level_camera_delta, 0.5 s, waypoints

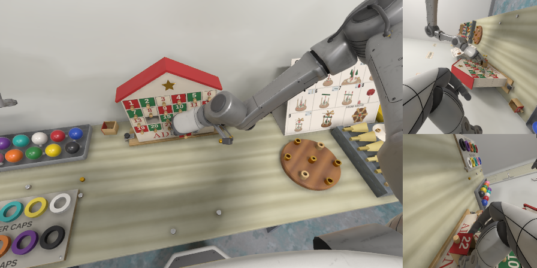R -61 550 432, -14 83 54, -97 0 -25, 25, tips 14 21 134, 16 77 135, 7 49 67, -11 46 60. L -477 319 328, -2 72 69, -100 3 -6, 34, tips 13 -16 134, 16 -85 136, 7 -47 80, -11 -43 71. Base. Camera 659, 0 80 60, 100 0 0

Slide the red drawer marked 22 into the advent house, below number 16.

R492506516511510502485t501514498i502485497m500500500r500500500 L500500500500500500501t500500500m500500500r500499500 B500500500
